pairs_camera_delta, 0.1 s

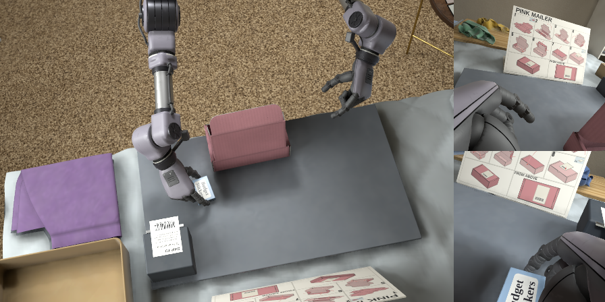R -74 111 1652, 46 31 83, 24 86 -46, 48, tips 16 3 124, 24 87 126, 5 44 69, -11 40 62, -27 37 56. L 287 -135 1618, -69 48 54, -27 -86 43, 50, tips 15 -2 124, 24 -91 126, 5 -43 75, -11 -40 66, -27 -38 60. Base. Camera 2216, -9 -48 -87

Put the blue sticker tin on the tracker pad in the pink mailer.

R: position x=+0 y=+0 z=+0 rotation rx=-0.3 ry=+0.1 rz=+0.0 grip=-15 thumb thumb_x=+0 thumb_y=+16 thumb_z=+0 index index_x=-1 index_y=-13 index_z=+0 middle middle_x=+0 middle_y=+0 middle_z=-3 ring ring_x=+0 ring_y=+0 ring_z=-3 little little_x=+0 little_y=+0 little_z=-1 | L: position x=+0 y=+0 z=+0 grip=+1 thumb thumb_x=+0 thumb_y=+0 thumb_z=+0 index index_x=+0 index_y=+0 index_z=+0 middle middle_x=+0 middle_y=+0 middle_z=+0 ring ring_x=+0 ring_y=+0 ring_z=+0 little little_x=+0 little_y=+0 little_z=+0 | base forward=+0 left=+0 turn_left=+0.0
